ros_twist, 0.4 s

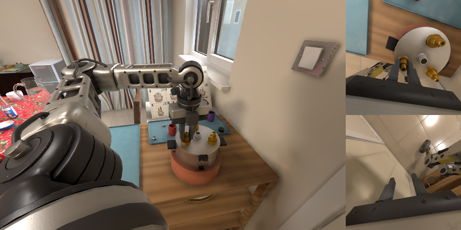R 210 -432 194, 0 0 -100, -66 75 0, 44. L 333 338 176, 0 0 -100, 93 -36 0, 20. Base. Head 55 33. Camera 91 73 487, 48 69 -54, 82 -57 0

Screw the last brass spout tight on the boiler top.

right_twist: {linear: {x: 0.000, y: 0.000, z: 0.000}, angular: {x: 0.00, y: 0.00, z: 0.00}}
right_gripper: {position: 0.044}
left_twist: {linear: {x: 0.000, y: 0.000, z: 0.000}, angular: {x: -0.02, y: -0.01, z: -2.11}}
left_gripper: {position: 0.000}
cmd_vel: {linear: {x: 0.000, y: 0.000}, angular: {z: 0.000}}
head: {pan: 0.00, tilt: 0.00}
